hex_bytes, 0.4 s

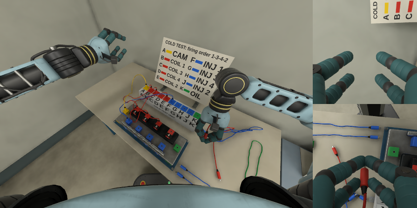R 191 396 147, -6 93 -36, -87 12 47, 0, tips 19 -5 130, 19 6 130, -19 11 131, -19 -13 131. L -152 190 465, 49 11 86, -14 99 -5, 30, tips 19 23 131, 19 -24 131, -19 -24 131, -19 23 131. Base. Head -2 52. Camera 1459, 0 79 61, 100 0 0

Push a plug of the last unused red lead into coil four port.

7D3B3989775849E8CDFFF8008008008008008008008008008008008007FD8017FD800800800B9E800800800800800800800800800800800800800800800800800
